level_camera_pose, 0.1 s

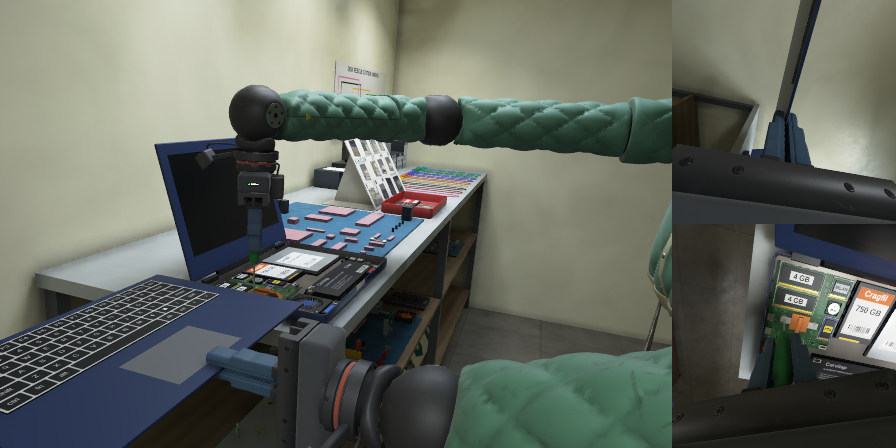R -122 232 811, 0 100 0, -8 0 100, 17. L -98 256 455, -93 0 37, 0 -100 0, 3. Base. Camera 343, 1 23 97, 100 -6 0
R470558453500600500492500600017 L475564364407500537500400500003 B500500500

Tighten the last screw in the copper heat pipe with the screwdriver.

R470558453500600500449500586000 L475564364407499537501400500000
